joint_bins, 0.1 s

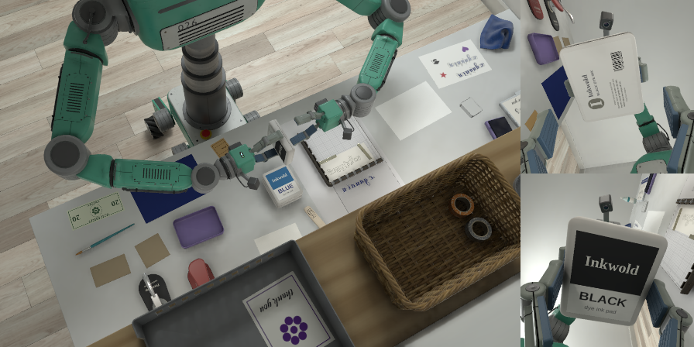R joints 74 39 90 100 0 -29 -15, 498 1 208, 0 100 0, 0 0 -100, 83. L joints 59 45 110 103 -24 -37 3, 490 59 209, 0 -100 0, 0 0 100, 102. Torso joints 243. Base. Camera 970 -370 1368, -33 23 -92, 48 87 4

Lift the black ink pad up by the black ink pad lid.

128 128 128 128 128 128 128 156 128 123 127 126 128 133 128 224 128 128 128 128
